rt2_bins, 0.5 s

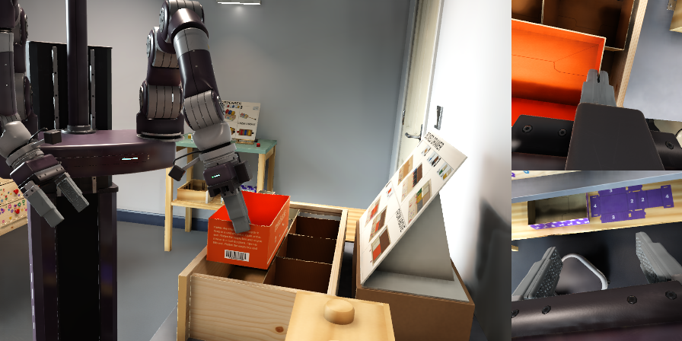R 297 -109 191, 42 49 -76, 75 -66 0, 94. L 567 144 211, 28 25 -93, 68 -73 1, 1. Base. Camera 1271 -316 498, -81 55 -21, 55 83 6

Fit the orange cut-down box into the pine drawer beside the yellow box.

0 128 128 128 128 128 128 0 125 125 105 128 128 128 255 128 128 128
